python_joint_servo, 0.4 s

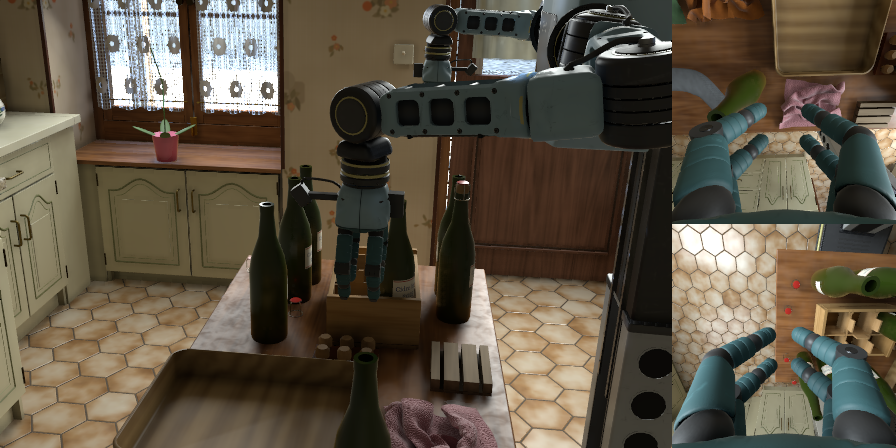R joints 104 110 -103 126 87 -93 -79, 309 -440 393, 0 0 -100, -10 99 0, 14, tips 19 -15 131, 19 15 131, -19 15 131, -19 -15 131. L joints 97 96 -107 120 -95 81 -65, 357 410 343, 0 -1 -100, 2 -100 1, 33, tips 18 24 131, 19 -25 131, -19 -25 131, -19 25 131. Torso joints 872. Base. Camera 248 1240 724, 16 -93 -34, -98 -18 1
right.servo_j([1.820, 1.911, -1.793, 2.206, 1.513, -1.625, -1.371])
right.gripper.move(0.014)
right.move_thumb(0.019, -0.015, 0.131)
right.move_index(0.019, 0.015, 0.131)
right.move_middle(-0.019, 0.015, 0.131)
right.move_ring(-0.019, -0.015, 0.131)
left.servo_j([1.689, 1.673, -1.866, 2.090, -1.659, 1.413, -1.129])
left.gripper.move(0.033)
left.move_thumb(0.018, 0.024, 0.131)
left.move_index(0.019, -0.025, 0.131)
left.move_middle(-0.019, -0.025, 0.131)
left.move_ring(-0.019, 0.025, 0.131)
torso.move(0.872)
base.move(0.000, 0.000, 0.000)

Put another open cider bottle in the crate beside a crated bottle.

right.servo_j([1.820, 1.910, -1.793, 2.205, 1.513, -1.626, -1.370])
right.gripper.move(0.015)
right.move_ring(-0.019, -0.014, 0.131)
left.servo_j([1.731, 1.797, -1.930, 1.906, -1.671, 1.389, -1.421])
